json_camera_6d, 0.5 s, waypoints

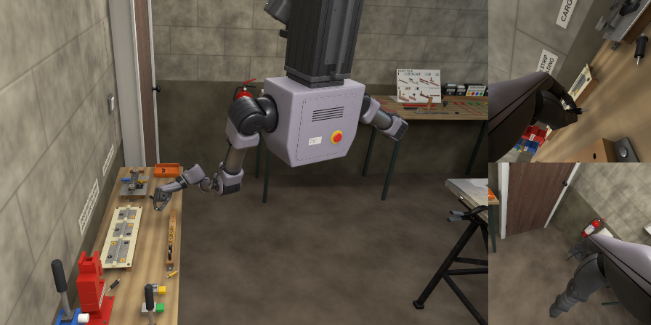R 350 -223 1924, -5 88 46, -46 -43 77, 96, tips 15 -12 123, 26 105 124, 5 106 125, -16 106 122, -40 102 103. L -382 201 1708, -31 95 -8, 88 31 35, 0, tips 14 -36 125, 21 -56 126, 5 -45 63, -12 -42 56, -28 -40 51. Base. Camera 1892, 5 -88 -46
{"right": {"position": [0.350, -0.223, 1.924], "rotation": [-0.884, 0.174, -0.434, -0.464, -0.433, 0.772], "gripper": 0.096, "thumb": [0.015, -0.012, 0.123], "index": [0.026, 0.105, 0.124], "middle": [0.005, 0.106, 0.125], "ring": [-0.016, 0.106, 0.122], "little": [-0.040, 0.102, 0.103]}, "left": {"position": [-0.382, 0.201, 1.708], "rotation": [-0.353, -0.037, 0.935, 0.884, 0.314, 0.346], "gripper": 0.000, "thumb": [0.014, -0.036, 0.125], "index": [0.021, -0.056, 0.126], "middle": [0.005, -0.045, 0.063], "ring": [-0.012, -0.042, 0.056], "little": [-0.028, -0.040, 0.051]}, "base": [0.000, 0.000, 0.000]}

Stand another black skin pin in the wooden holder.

{"right": {"position": [0.349, -0.223, 1.924], "rotation": [-0.884, 0.173, -0.434, -0.464, -0.434, 0.772], "gripper": 0.096, "thumb": [0.015, -0.012, 0.123], "index": [0.026, 0.105, 0.124], "middle": [0.005, 0.106, 0.125], "ring": [-0.016, 0.106, 0.122], "little": [-0.040, 0.102, 0.103]}, "left": {"position": [-0.334, 0.215, 1.656], "rotation": [-0.217, 0.402, 0.890, 0.795, 0.602, -0.078], "gripper": 0.000, "thumb": [0.016, -0.046, 0.122], "index": [0.020, -0.048, 0.122], "middle": [0.005, -0.045, 0.063], "ring": [-0.012, -0.042, 0.056], "little": [-0.027, -0.040, 0.051]}, "base": [0.000, 0.000, 0.000]}
